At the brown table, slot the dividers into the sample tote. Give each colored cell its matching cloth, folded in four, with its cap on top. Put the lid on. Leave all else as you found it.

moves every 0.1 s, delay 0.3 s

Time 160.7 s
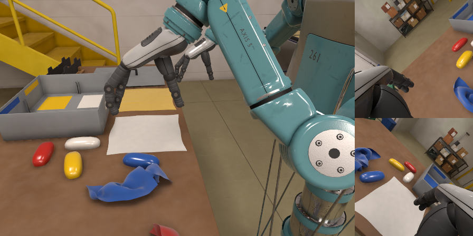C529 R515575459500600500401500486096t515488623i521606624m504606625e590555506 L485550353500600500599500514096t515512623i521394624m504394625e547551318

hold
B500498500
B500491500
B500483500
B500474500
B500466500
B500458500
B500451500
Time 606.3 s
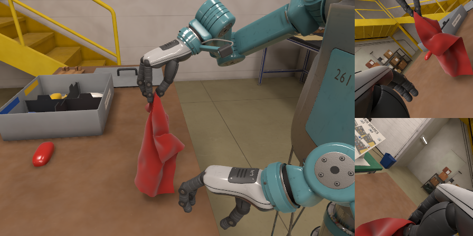C529 R484559380474596491408473471000t513539625i518550625m503547625e541549455 L512590325472595513587531461052t515487624i521420625m504420625e579562244

hold
hold
hold
hold
hold
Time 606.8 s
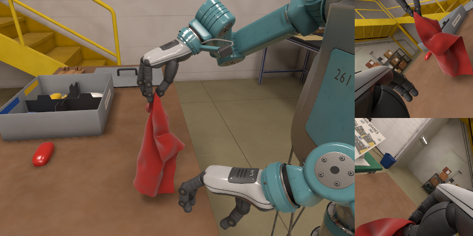C529 R484559380474596491408473471000t513539625i518550625m503547625e541549455 L512590325472595513587531461052t515487624i521420625m504420625e579562244

hold
hold
hold
hold
hold
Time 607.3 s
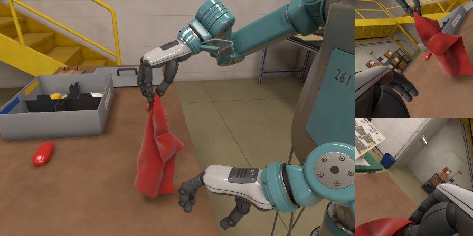C529 R484559380474596491408473471000t513539625i518550625m503547625e541549455 L512590325472595513587531461052t515487624i521420625m504420625e579562244

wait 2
L498500501501500499500t500496500i500503500m500503500
L497499502502501498500i500502500m500501500
L495499502504502497500t501490499i500505500m500503499
L494499503505502496500t500499500i500501500m500501500e493493497
L492498504506502495500t500494499i500505499m500503499
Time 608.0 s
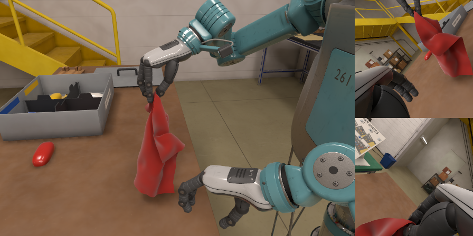C529 R484559380474596491408473471000t513539625i518550625m503547625e541549455 L512590326473595513587530462049t515485624i521421625m504421625e579562244

L490498505507503494500t500503500i500500501m500502500
L488499506508503493500i500499500m500501500
L487499507510504492500
L486498507510504492500
L486498507510504492500
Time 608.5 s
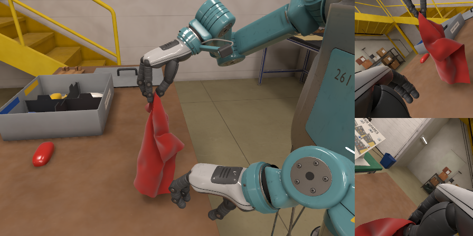C529 R484559380474596491408473471000t513539625i518550625m503547625e541549455 L508589328482595524588527461041t515480624i521425626m504424625e575559243

L487498507510504492500
L487498507510504492500
L486498507510504492500
L486499507510504492500
L486499507511504492500
